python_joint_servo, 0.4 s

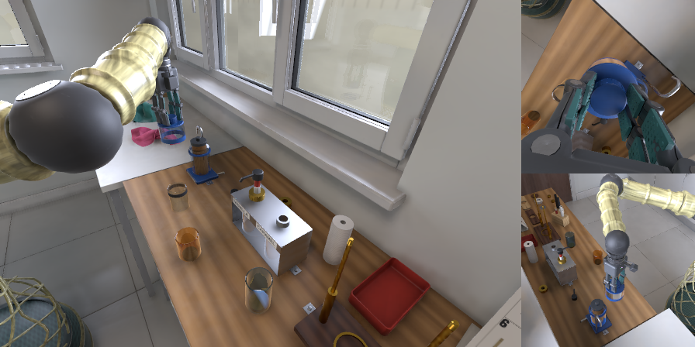R joints 114 52 79 100 105 96 -47, 742 -284 258, 1 -2 -100, 100 7 1, 41. Torso joints 524. Camera 298 -979 572, 67 48 -56, 61 -79 4
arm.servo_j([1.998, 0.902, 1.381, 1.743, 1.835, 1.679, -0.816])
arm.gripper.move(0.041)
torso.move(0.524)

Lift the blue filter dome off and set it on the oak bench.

arm.servo_j([2.009, 0.957, 1.271, 1.943, 1.815, 1.547, -0.094])
arm.gripper.move(0.032)
torso.move(0.525)
